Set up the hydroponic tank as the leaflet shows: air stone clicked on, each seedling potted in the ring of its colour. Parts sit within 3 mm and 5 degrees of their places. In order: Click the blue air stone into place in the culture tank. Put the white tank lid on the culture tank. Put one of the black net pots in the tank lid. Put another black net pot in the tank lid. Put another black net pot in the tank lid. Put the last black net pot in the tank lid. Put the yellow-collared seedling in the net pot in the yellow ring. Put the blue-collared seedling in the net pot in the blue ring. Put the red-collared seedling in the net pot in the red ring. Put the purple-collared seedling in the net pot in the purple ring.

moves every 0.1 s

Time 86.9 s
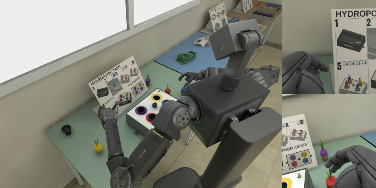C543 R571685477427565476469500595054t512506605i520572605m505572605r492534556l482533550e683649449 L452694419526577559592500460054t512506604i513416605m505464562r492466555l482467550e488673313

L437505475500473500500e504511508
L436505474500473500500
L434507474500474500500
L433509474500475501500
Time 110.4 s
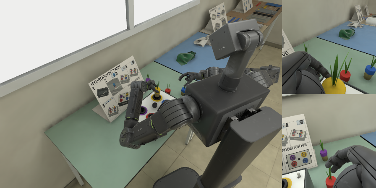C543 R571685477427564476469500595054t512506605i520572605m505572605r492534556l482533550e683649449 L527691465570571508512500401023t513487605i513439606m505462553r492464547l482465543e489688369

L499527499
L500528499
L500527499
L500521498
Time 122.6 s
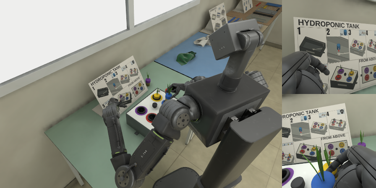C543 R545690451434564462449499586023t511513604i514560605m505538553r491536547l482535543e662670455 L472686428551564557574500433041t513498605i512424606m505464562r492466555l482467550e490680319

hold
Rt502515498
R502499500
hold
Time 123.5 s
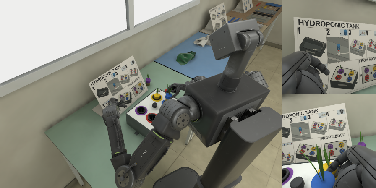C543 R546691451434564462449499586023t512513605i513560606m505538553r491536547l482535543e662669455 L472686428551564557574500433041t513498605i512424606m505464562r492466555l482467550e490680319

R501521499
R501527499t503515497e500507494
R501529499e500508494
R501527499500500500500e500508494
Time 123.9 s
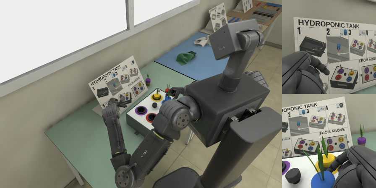C543 R546699451434564461449499586023t513514604i513560606m505538553r491536547l482535543e662672453 L472686428551564557574500433041t513498605i512424606m505464562r492466555l482467550e490680319

R501521499
R501515499
hold
hold
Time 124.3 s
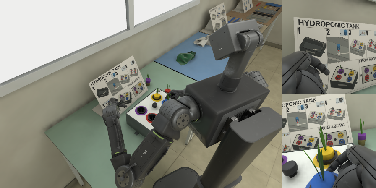C543 R546704451434564461449500586023t514514604i513560606m505538553r491536547l482535543e662674451 L472686428551564557574500433041t513498605i512424606m505464562r492466555l482467550e490680319

R501501500
hold
Rt501514498
hold
Rt500507499i500492498
Rt500501500i500501500
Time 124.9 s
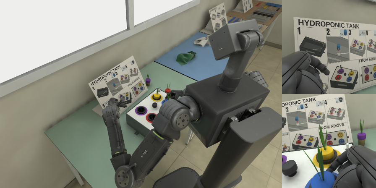C543 R546704451434564461449500586023t513513604i513560606m505538553r491536547l482535543e662674451 L472686428551564557574500433041t513498605i512424606m505464562r492466555l482467550e490680319

Rt500499500
Rt500499500i500501500
Rt500498500i500501500
Rt500497500i500502500
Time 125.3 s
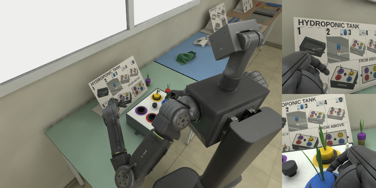C543 R546704451434564461449500586026t513511605i513563606m505538553r491536547l482535543e662674451 L472686428551564557574500433041t513498605i512424606m505464562r492466555l482467550e490680319

Rt500493500i500510500m500499504r500499503l500500501
Rt500490500i500513500m500500505l501498503
Rt500494500m500500505r500498504l500498504
Rm500500505r500499504l500499502
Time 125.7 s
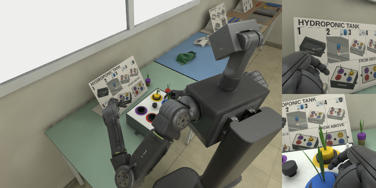C543 R546704451434564461449500586041t513502605i513575606m505537557r491535550l482533546e662674451 L472686428551564557574500433041t513498605i512424606m505464562r492466555l482467550e490680319

Rm500500504r500499504l500500501
Rm500500503r500500504l501500501
Rm500500502r500500502
Rr500500501l500500501
Rl500500501
Rl500500501
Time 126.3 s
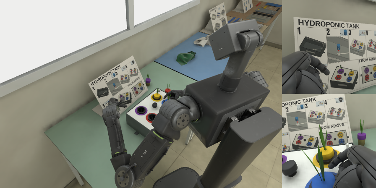C543 R546704451434564461449500586042t513502605i513576606m505537562r491534555l482533548e662674451 L472686428551564557574500433041t513498605i512424606m505464562r492466555l482467550e490680319

R502498500l500500501
R507492503l500500502
R513484508
R521474517500501500500l501500501
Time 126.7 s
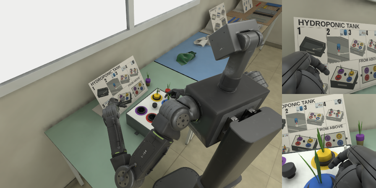C543 R548702453434564462449500586042t513502605i513576606m505537562r491534555l482533550e664672451 L472686428551564557574500433041t513498605i512424606m505464562r492466555l482467550e490680319

R527468526500502500500
R530471541500504500500
R530477553500506500500
R530486563500507500500
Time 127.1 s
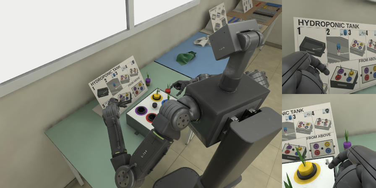C543 R557693466432564464453500589042t513502605i513576606m505537562r491534555l482533550e672661454 L472686428551564557574500433041t513498605i512424606m505464562r492466555l482467550e490680319

R529492567500508500500
R529499569500508500500
R528506568500509500500
R526518564500509500500
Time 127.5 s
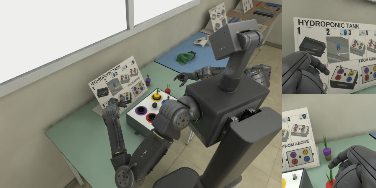C543 R566693488430564470461501592042t513502605i513576606m505537562r491534555l482533550e676652456 L472686429551564557574500433041t513498605i512424606m505464562r492466555l482467550e490680319

R522529557501508500500e493495508
R511538542501506500500
R499542527501505500500
R490538512
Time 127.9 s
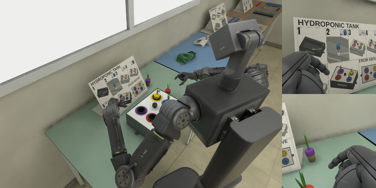C543 R569705502427564475467500594042t513502605i513576606m505537562r491534555l482533550e672652458 L472686429551564557574500433041t513498605i512424606m505464562r492466555l482467550e490680319

R485530502
R488518498
hold
hold
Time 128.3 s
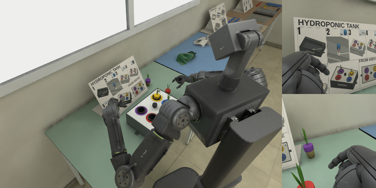C543 R565711502427564476468500595042t513502605i513576606m505537562r491534555l482533550e668658458 L472686428551564557574500433041t513498605i512424606m505464562r492466555l482467550e490680319

hold
hold
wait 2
R499499498
hold
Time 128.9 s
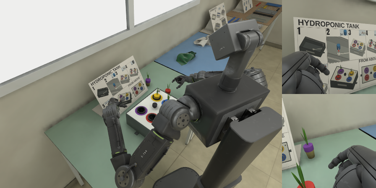C543 R565711502427564476468500595042t513502605i513576606m505537562r491534555l482533550e668659458 L472686429551564557574500433041t513498605i512424606m505464562r492466555l482467550e490680319

hold
hold
hold
R495505497
R488511494
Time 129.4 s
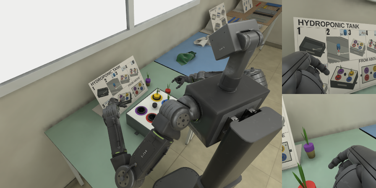C543 R564712501427564476468500595042t513502605i513576606m505537562r491534555l482533550e667659458 L472686428551564557574500433041t513498605i512424606m505464562r492466555l482467550e490680319

R481517492
R478520492
R478520491
R480518492
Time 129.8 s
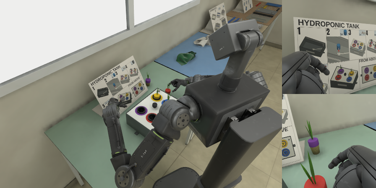C543 R557718499428564476468500595042t513502605i513576606m505537562r491534555l482533550e662667457 L472686429551564557574500433041t513498605i512424606m505464562r492466555l482467550e490680319

R484514493500500500500
R489511495
R493506496
hold
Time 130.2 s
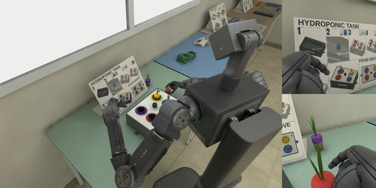C543 R554721497428564475468500595042t513502605i513576606m505537562r491534555l482533550e658671456 L472686428551564557574500433041t513498605i512424606m505464562r492466555l482467550e490680319

hold
hold
hold
Rt500505500i500496500
Rt500511500i500491500
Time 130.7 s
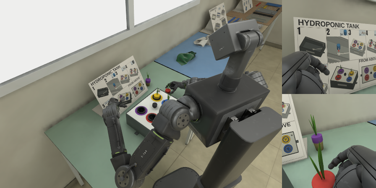C543 R553722497428564476468500595038t513505605i513574606m505537562r491534555l482533550e658671456 L472686428551564557574500433041t513498605i512424606m505464562r492466555l482467550e490680319

Rt500511500i500490500
Rt500510500i500490500
Rt500509500i500490500
Ri500494500
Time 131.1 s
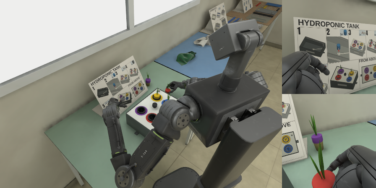C543 R553721497428564476468500595023t513515605i513564606m505537562r491534555l482533550e657671456 L472686428551564557574500433041t513498605i512424606m505464562r492466555l482467550e490680319

Rt500500499i500495499
Rt500505499i501491498m500500498r500500498l500500498
Rt501512498i502486497m500500497
Rt501514498r500500497l501500498
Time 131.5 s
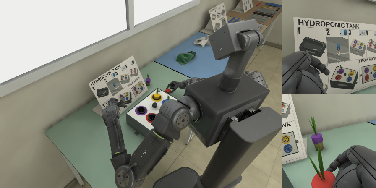C543 R553722497428564476468500595023t513514605i513561605m505537560r492534553l482533548e658671456 L472686429551564557574500433041t513498605i512424606m505464562r492466555l482467550e490680319

Rt501516497i501486497m500500497l501500498
Rr500500498
Rm500500497r500500498l500500498
Rt501514498r500500498l500500498
hold
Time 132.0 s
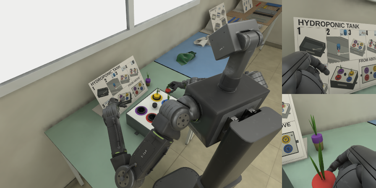C543 R553721497428564476468500595022t513514605i512561605m505537556r492533550l482533545e658671456 L472686428551564557574500433041t513498605i512424606m505464562r492466555l482467550e490680319

Rm500500498r500500498l500501498
hold
hold
R501499500t501515497m500501498r500501499l500501499
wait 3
